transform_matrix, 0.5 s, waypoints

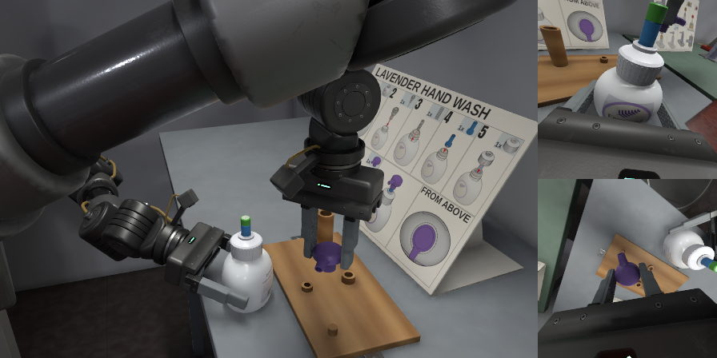R 482 -261 143, 0 0 -100, -47 88 0, 40. L 439 -136 37, 62 -74 -26, -77 -64 0, 95. Base. Camera 145 -658 500, 48 76 -44, 85 -53 -1
right matrix: -0.882 -0.472 0.000 0.482 -0.472 0.881 0.003 -0.261 -0.001 0.002 -1.000 0.143; gripper: 0.040
left matrix: 0.166 -0.765 0.622 0.439 -0.196 -0.644 -0.740 -0.136 0.966 0.001 -0.257 0.037; gripper: 0.095
base: 0.000 0.000 0.000

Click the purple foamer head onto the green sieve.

right matrix: -0.851 0.525 -0.007 0.447 0.525 0.851 0.002 -0.166 0.007 -0.002 -1.000 0.184; gripper: 0.001
left matrix: 0.167 -0.766 0.621 0.439 -0.197 -0.643 -0.740 -0.135 0.966 0.001 -0.258 0.037; gripper: 0.082
